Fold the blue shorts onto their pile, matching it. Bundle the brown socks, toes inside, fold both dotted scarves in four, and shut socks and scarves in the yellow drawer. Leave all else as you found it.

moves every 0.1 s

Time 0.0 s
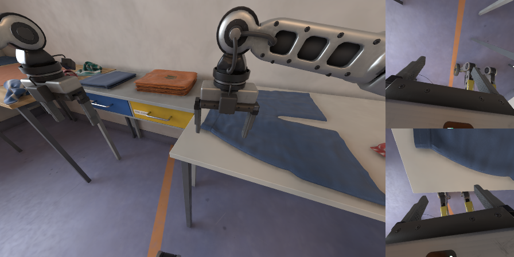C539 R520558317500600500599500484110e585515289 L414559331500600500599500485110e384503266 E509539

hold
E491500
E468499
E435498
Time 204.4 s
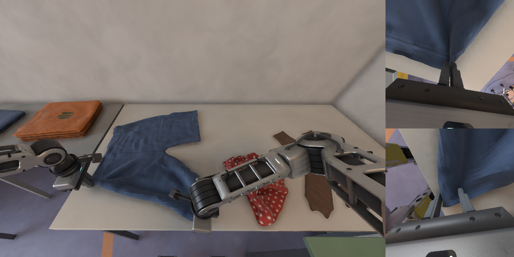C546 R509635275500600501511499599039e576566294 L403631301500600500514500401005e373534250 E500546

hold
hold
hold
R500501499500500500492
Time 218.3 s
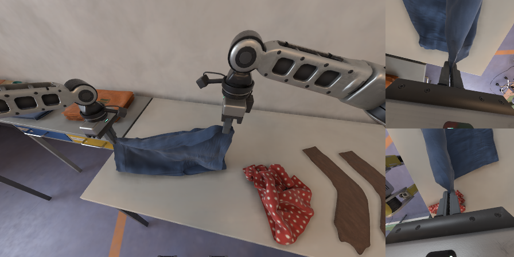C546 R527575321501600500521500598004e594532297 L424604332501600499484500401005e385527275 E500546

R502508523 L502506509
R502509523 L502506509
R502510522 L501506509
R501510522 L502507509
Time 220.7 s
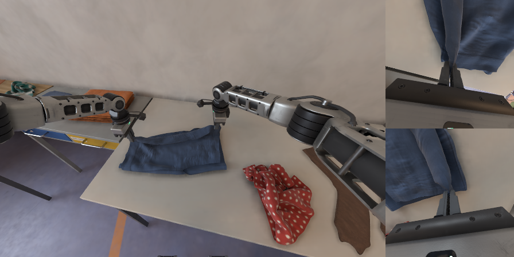C546 R531621368502599511503489599004e568551303 L428626352500600500489500401005e403540292 E500546

R500514505 L500505503
R501509504 L501503502
R501505502
hold
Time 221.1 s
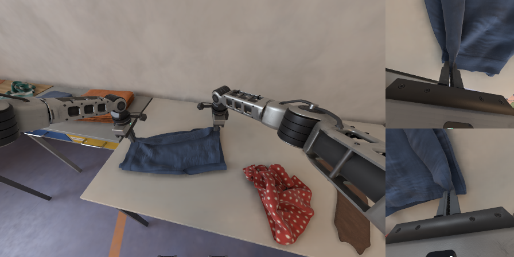C546 R531625370502599511503488599004e564553303 L428628353500600500489500401005e404541293 E500546

hold
hold
R501501500 L500501499
R502503499 L500502498
R504507497 L500504497
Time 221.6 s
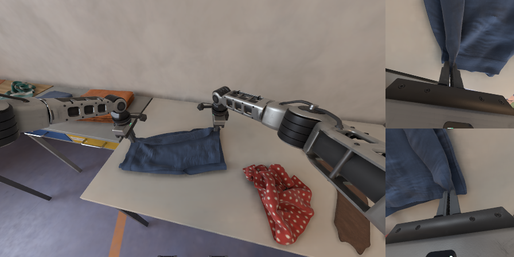C546 R531626370502599511503488599004e564553303 L428628353500600500489500401005e404541293 E500546

R505509496 L500506496
R505509497 L500506496
R504508497 L500505496
R503506497 L500504497
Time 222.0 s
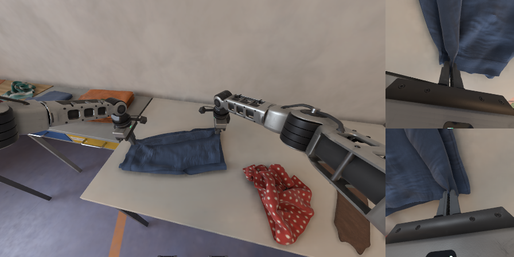C546 R533629368502599512503488599004e566555302 L428630351500600500489500401005e403542292 E500546

R503504498 L500503498
hold
hold
hold
R500500501500500500510
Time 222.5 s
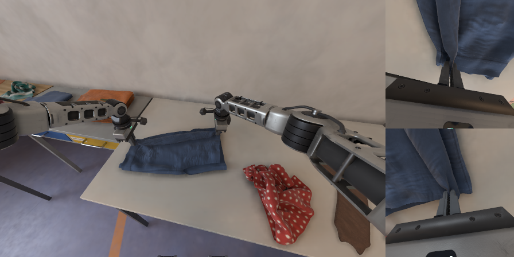C546 R534630368502599512503488599004e567555301 L428631351500600500489500401005e403542292 E500546

R500500502501500500500 L500500502500500500510
R500500503502500500500 L500500504
R500500504502500499512 L501501504500500500515
R500500505503500499500 L501500505
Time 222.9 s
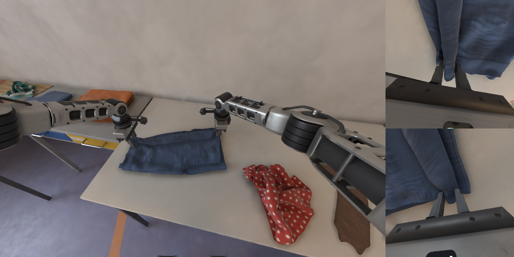C546 R534630369503599513503487599025e567555301 L428631352500600500489500401025e404543293 E500546

R500500507503499499512 L501500507500500500512
R501500507503500500500 L501500507
R500500508503500500506 L501500507500500500506
R500500509503500499500 L501500508
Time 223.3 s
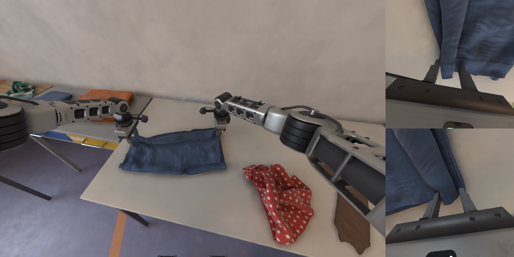C546 R534630372503598518502482598044e565555302 L429631355500600500489500401043e407544294 E500546

R499499510504500499500 L501500509501500500500
R500499512505500499500 L501500511502500500500
R500499513506500499500 L501500513503500499500
R500500515506500499500 L501500513503500499500
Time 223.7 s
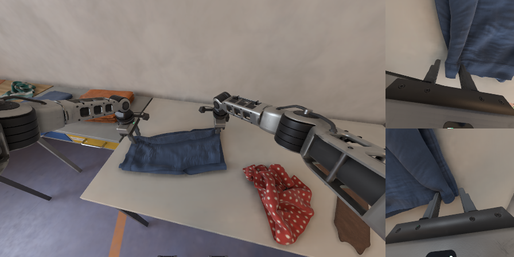C546 R534630377505597525502475597044e562555302 L429631359501600502489502401044e410545296 E500546

R501500516506500499500 L502500513503500500500
R500500516506500499500 L502500514503500500500
R500500515506500498500 L502500513503500499500
R500499512506500498500 L501500511503500499500
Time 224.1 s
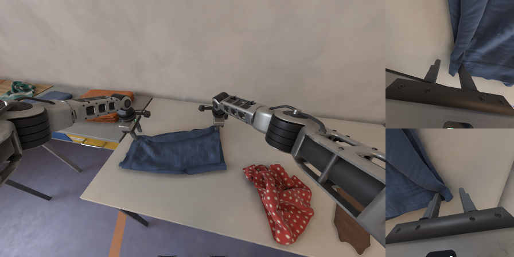C546 R534630383506595532502468595044e556556302 L430631364501600506489506401044e414547297 E500546

R500499510506500499500 L501500509504500500500
R500497508 L501497508503500500500
R500493505502500499500 L500493506502500499500
R500487504 L500488505502500499500
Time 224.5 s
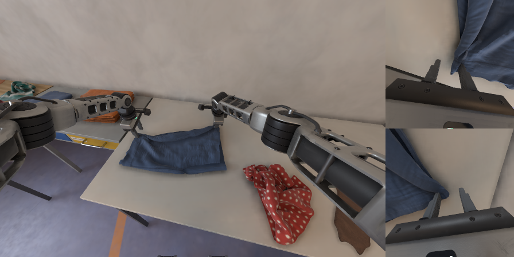C546 R534628387508592539501461592044e555555302 L431630368502599511489511401044e415547298 E500546

R500484503 L500484504503500500500e493487500
R500483502 L501482504
R500485501501500500500 L500484502502500499500
R500488501e510491502 L500489501
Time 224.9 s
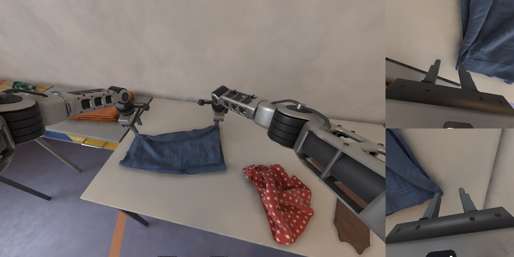C546 R534622388508591539501460592044e558552303 L431623370503599514489514402043e412542297 E500546

R500492500 L500492501
hold
L500499500
R500500500
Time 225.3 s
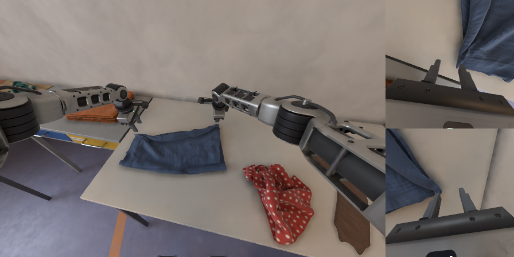C546 R534620388508591540501460592044e560550304 L431621370503599514490515402043e411541297 E500546

hold
L500500499500499500500
R501498500500502501500 L502498498500497500500
R503497499499505502503 L505497496500494499503
R505495497499508503500 L509495493499491498500
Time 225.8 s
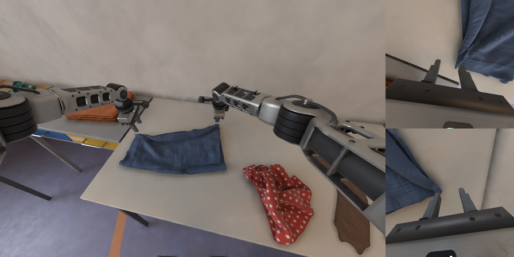C546 R534619388508592539503460592044e560550304 L431620370503599515493515401043e410540297 E500546

R505493496499511504503 L511493491498488497506
R505491495498512505500 L514492489498485497500
R506491494497513505500 L515493488498483497500
R507492494498514506500 L516493488498483496500
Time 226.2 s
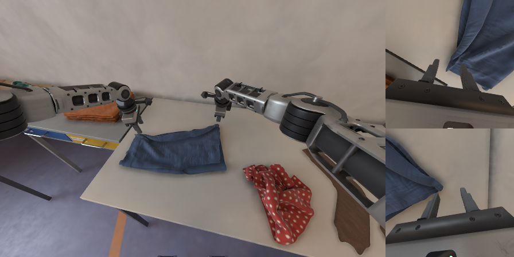C546 R537615386509593535523464590049e564548304 L437617365505599513516512402049e407538296 E500546

R506492494498515506505 L516493489498483496505e497490499
R506492493498515505500 L516494489497482496500
R505493492498514505500 L517495489497482496500
R506494492497514506500 L517496489498483496500
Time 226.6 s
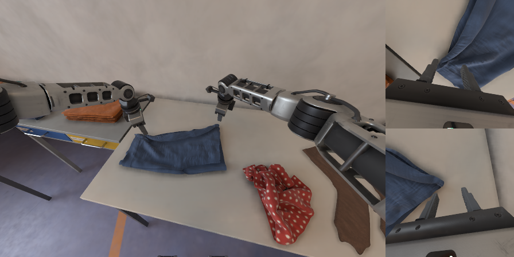C546 R540612383508595531545469584054e569547304 L444614360507599511542507409054e406534295 E500546

R506494492497514506505 L517496491498483496505
R506495492498514506500 L516497492498483496500
R505495491498514505500 L517498492498483497503
R506496490497514504500 L517499493499483497500
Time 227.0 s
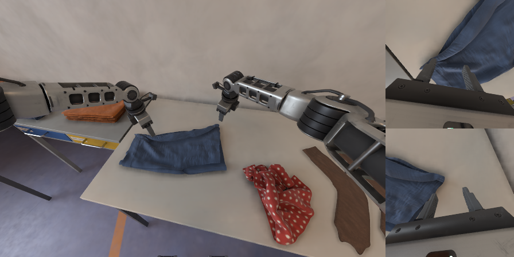C546 R542610379506596526564477573059e574547303 L452613356510599511564502423062e406534295 E500546

R506496490497514504503e509496499 L518500494501483497504
R507497488496514504500e511495498 L518501494502483498500
R507497486496514503500 L520501494503483498504
R507497484496514502500 L521502495503483499500e507496504
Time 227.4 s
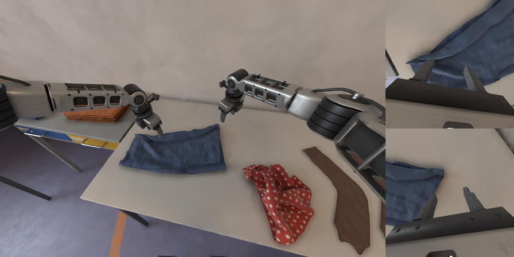C546 R545608374505598519580484558062e578545302 L460613353510598516581501441070e408533296 E500546

R506497483496514502500 L521502495503483499504e509495505
R507497482496514503500 L521502495503483499500e511498506
R507498482496514503504 L521503494503483498504e510499505
R506498482496514503500 L520505494503483498500
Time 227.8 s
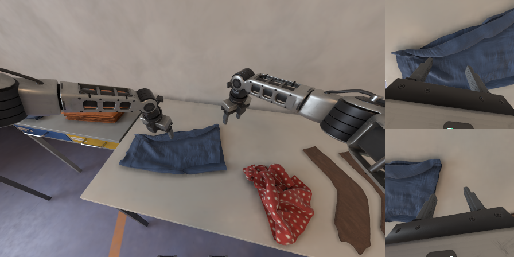C546 R548607366505599513591490541066e585545300 L469614351507597523593502464078e412532299 E500546

R505498482496514502500 L519505495504484499504
R505498483496514502500 L517505496504483499500
R505499485496514503500 L516505496503483499504
R504499487496514503500 L514505497503483499500
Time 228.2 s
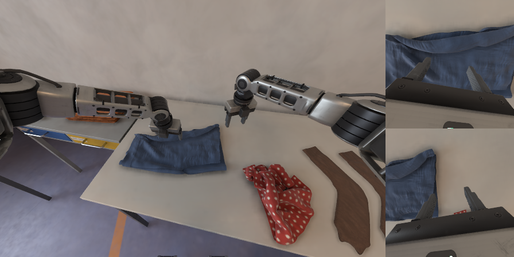C546 R550606359503600506598495521066e590546297 L476617349502596529599502488086e418533301 E500546

R503499489496513502504 L511506498504483499503
R501499492496513502500 L507506499504484498500
R500499495497512502500 L504507499503486498500e510505503
R500500498498507502500 L502513500501491499500e508505502
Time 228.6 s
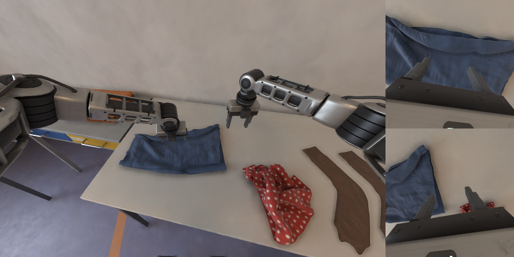C546 R551606356501600501600499502070e592547296 L480619348496594534599500512089e423536303 E500546

L502519500
L501523501
R500499500500500500500 L501523502
L501518503501500500500
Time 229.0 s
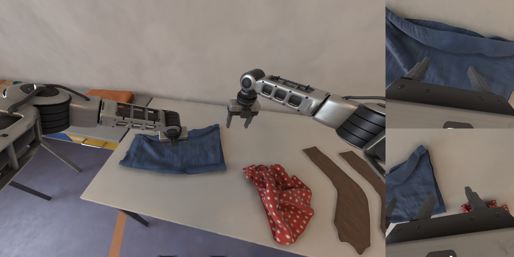C546 R551606355500600500600500500070e592547296 L481628349495594533599500515089e426541303 E500546

L501511505502500501500
L500505510503500501500
L498502516505500500500
L497500522505500500500
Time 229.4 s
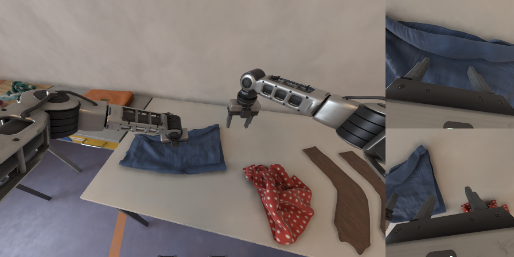C546 R551605355500600500600500500070e592547296 L480631353495592538599500515089e428544303 E500546

L497499526505500501500
L497499529505500501500e511501502
L496499529506500501500e511501502
L496499528506500501500e509503500
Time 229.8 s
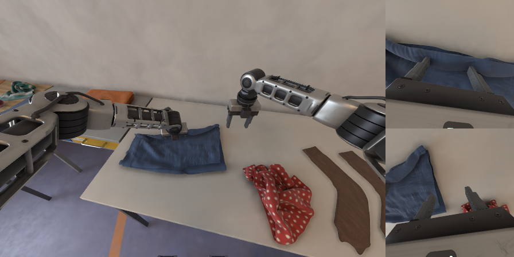C546 R551605355500600500600500500070e592547296 L479631365493589545599500515089e433545304 E500546

L497500526505500501500e511505500
L497499527506500501500
L497498528506500501500
L497499528506500500500
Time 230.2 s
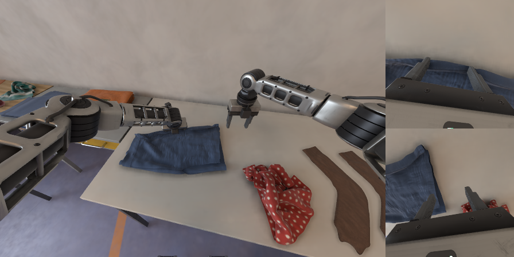C546 R551606355500600500600500500070e592547296 L478631376492585551599500515089e438548304 E500546

L497499526506500500500
L497499521506500501500
L498499516505500501500
L499497510504501501500
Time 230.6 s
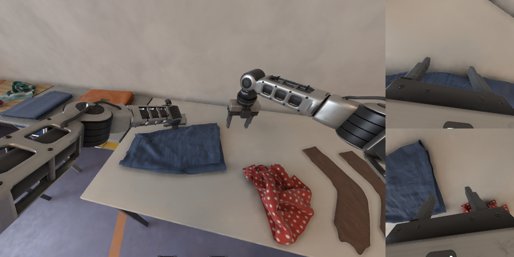C546 R551606355500600500600500500070e592547296 L476630386491581559599500515089e443552303 E500546

L500495504
L500491500501501500500
L500487499501502500500
L501484499e490485502
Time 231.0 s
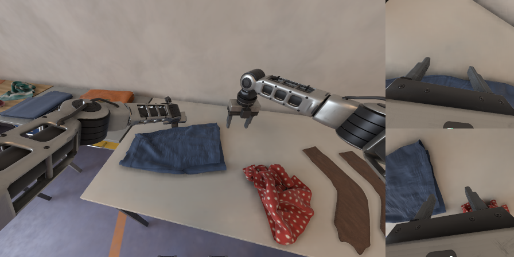C546 R551606355500600500600500500070e592547296 L476628387492579561599500513089e441549304 E500546

L500482499500502500500e492484504
L501481498
L500484498500501500500
L501488498
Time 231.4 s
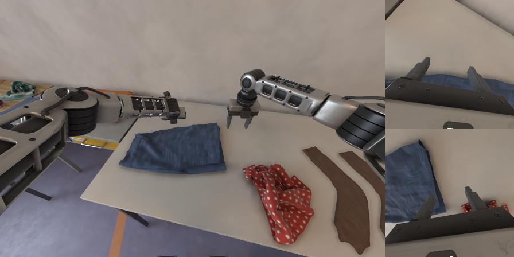C546 R551606355500600500600500500070e592547296 L477620387493579561599500511089e437543305 E500546

L500491498500501500500
hold
L500499500
hold
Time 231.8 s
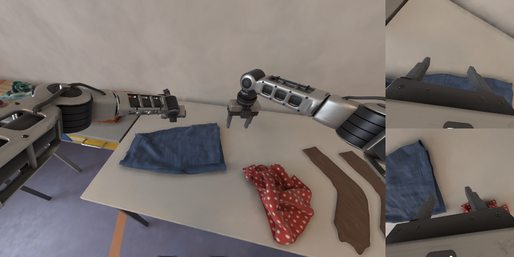C546 R551606355500600500600500500070e592547296 L477617386494579561600500509089e436542305 E500546

hold
B499500501
B499500510
R500500500 B498500527
R499500501 L498500500 B496500544
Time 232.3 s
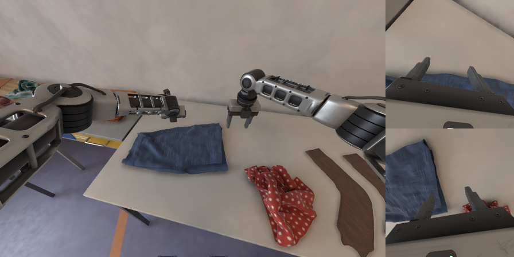C546 R551606355499600500600501500070e591547296 L477617386494579561600500509089e436542305 E500546

R498500501 B494500556
R498499500 B494500561
B495499558
L500500500 B496499549
